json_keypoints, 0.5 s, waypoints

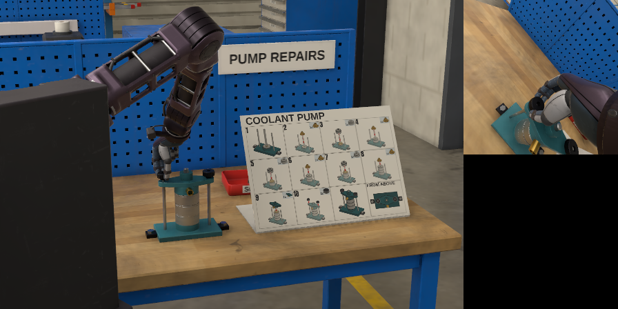R 248 -549 160, 0 0 -100, 95 -30 0, 23, tips 14 21 104, 20 57 105, 5 56 105, -9 36 47, -18 35 43. Base. Camera -1015 493 712, 67 -68 -30, -71 -70 0
{"arm": {"points": [248.0, -549.8, 280.3, 227.6, -542.9, 160.4, 268.2, -555.8, 160.3], "thumb": [13.7, 21.4, 104.4], "index": [19.9, 57.3, 105.3], "middle": [5.0, 55.9, 105.3], "ring": [-8.7, 35.8, 47.2], "little": [-18.2, 34.8, 43.0]}, "base": [0.0, 0.0, 0.000]}

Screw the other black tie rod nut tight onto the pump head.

{"arm": {"points": [249.3, -550.4, 279.8, 246.6, -536.4, 159.8, 251.1, -564.1, 159.8], "thumb": [15.0, 37.7, 99.3], "index": [19.0, 50.4, 103.3], "middle": [4.7, 49.1, 102.7], "ring": [-9.0, 35.3, 46.8], "little": [-17.7, 34.0, 43.7]}, "base": [0.1, 0.1, 0.000]}
